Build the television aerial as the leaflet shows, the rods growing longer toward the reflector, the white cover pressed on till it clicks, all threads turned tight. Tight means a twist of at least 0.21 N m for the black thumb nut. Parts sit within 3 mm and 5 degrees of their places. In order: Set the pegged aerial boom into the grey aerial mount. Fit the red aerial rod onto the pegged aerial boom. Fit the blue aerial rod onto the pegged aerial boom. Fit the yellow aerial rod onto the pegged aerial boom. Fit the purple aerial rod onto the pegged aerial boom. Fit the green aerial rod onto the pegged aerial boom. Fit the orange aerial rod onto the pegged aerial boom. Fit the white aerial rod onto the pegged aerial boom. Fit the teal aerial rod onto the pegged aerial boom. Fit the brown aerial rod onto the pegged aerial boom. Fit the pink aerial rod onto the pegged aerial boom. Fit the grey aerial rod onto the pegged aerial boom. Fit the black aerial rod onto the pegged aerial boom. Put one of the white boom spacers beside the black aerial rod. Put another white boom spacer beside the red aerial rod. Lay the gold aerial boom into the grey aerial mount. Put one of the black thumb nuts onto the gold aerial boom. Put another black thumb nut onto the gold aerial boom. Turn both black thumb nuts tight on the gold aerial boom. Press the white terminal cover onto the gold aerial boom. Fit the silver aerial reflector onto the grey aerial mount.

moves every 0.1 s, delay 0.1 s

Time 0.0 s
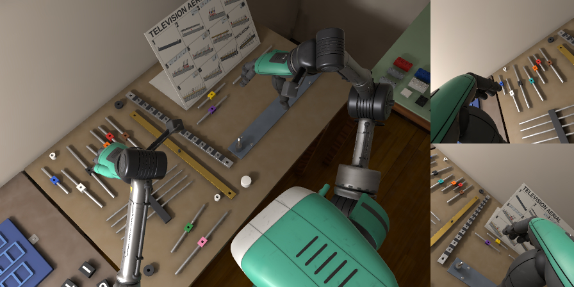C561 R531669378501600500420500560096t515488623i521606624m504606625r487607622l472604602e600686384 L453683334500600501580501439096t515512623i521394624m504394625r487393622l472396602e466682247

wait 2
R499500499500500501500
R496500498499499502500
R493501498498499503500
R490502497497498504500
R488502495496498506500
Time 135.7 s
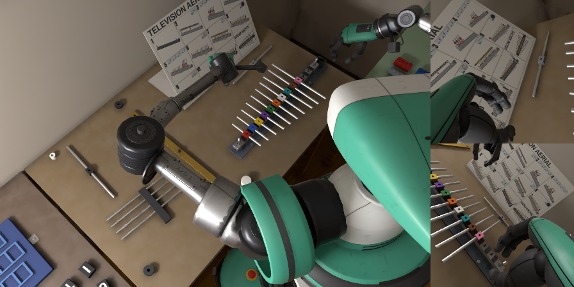C561 R600711446491600504406490533024t515528624i524567625m506566625r490540566l479539560e685665376 L510724435500600508503508400024t515472624i524434626m507433626r490460566l479461559e463661337

Re501517502 Le495512500
Re501518502 Le495513501
R500500500e500521503 Le494516501
Re500520503 L500500500e495515501
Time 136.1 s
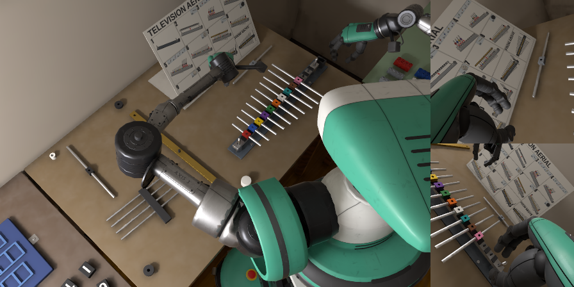C561 R600711445491600504406490533024t515528624i524567625m506566625r490540566l479539560e685672377 L510724435500600509503509400024t515472624i524434626m507433626r490460566l479461559e461666337

Re500516503 Le496512501
R500500500e500512503 L500500500e497509501
Re500509502 Le498507501
hold
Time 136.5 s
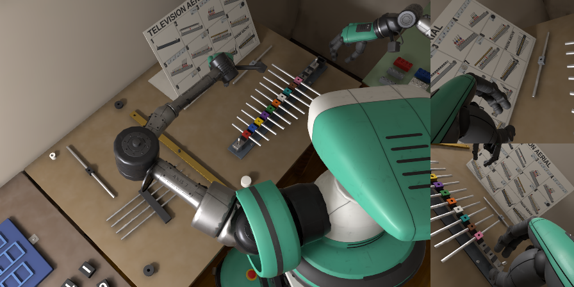C561 R600711446491600504406490533024t515528624i524567625m506566625r490540566l479539560e685679378 L510724435500600509503509400024t515472624i524434626m507433626r490460566l478461559e459671338

hold
hold
hold
hold
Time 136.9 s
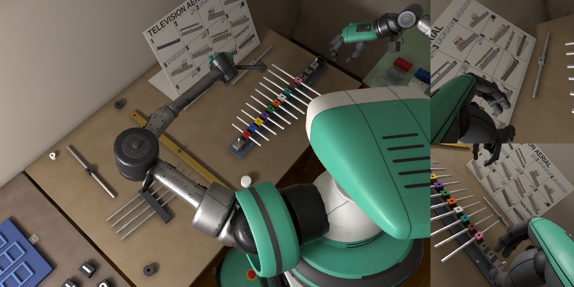C561 R600711446491600504406490533024t515528624i524567625m506566625r490540566l479539560e685680378 L510724435500600509502509400024t515472624i524434626m507433626r490460566l479461559e459672338

R492504505t500498500i500501500m500502500
R482509509
R470515515500502499500
R461519520500504499500
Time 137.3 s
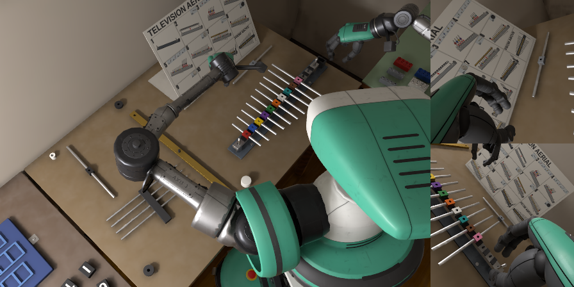C561 R597713447491600504406490533026t515526624i524567625m506568625r490540566l479539560e683680381 L510724435500600508502509400024t515472624i524434626m507433626r490460566l479461559e459672338

R453522525500506499500
R449524527500508499500
R447525528500511499500
R447525528500512499500e454500530
